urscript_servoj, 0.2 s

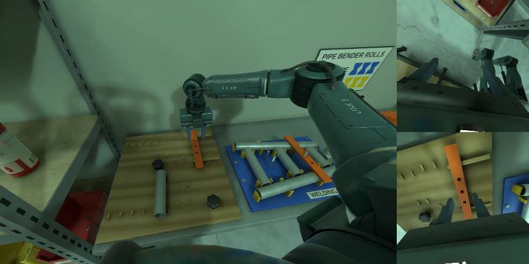R joints 96 38 -105 85 -84 80 60, 524 -210 86, -1 0 -100, -25 -97 0, 44. L joints 107 117 -88 139 -82 107 -152, 201 421 175, 0 0 -100, 8 -100 0, 110. Torso joints 373. Base. Head -24 40. Camera 107 -34 490, 70 -31 -64, -41 -91 0
servoj([1.6687, 0.6702, -1.8257, 1.4825, -1.4702, 1.3890, 1.0453]) # right
rq_move(154) # right
servoj([1.8714, 2.0508, -1.5346, 2.4318, -1.4320, 1.8745, -2.6605]) # left
rq_move(0) # left
set_torso([0.373])
set_base([0.000, 0.000, 0.0000])
set_head([-0.4171, 0.6984])

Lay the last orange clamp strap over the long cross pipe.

servoj([1.6228, 0.6585, -1.8397, 1.4661, -1.5010, 1.3431, 1.0415]) # right
set_base([0.000, 0.000, -0.0001])
